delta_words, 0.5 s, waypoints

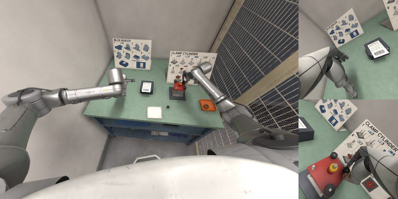R 306 617 634, -1 100 -1, -25 1 97, 9, tips 16 33 133, 16 69 135, 7 47 77, -11 43 69. L -173 547 493, 0 100 0, 16 0 -99, 104, tips 9 10 133, 25 -112 135, 6 -113 135, -11 -113 131. Base. Camera 755, 0 82 58, 100 0 0

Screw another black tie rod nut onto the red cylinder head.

R up 1 away 1 tipaway 1 cw 54 tipright 1 close 9t501515496i502483495m500500494r500501494 L right 0 tipaway 0 B500500500
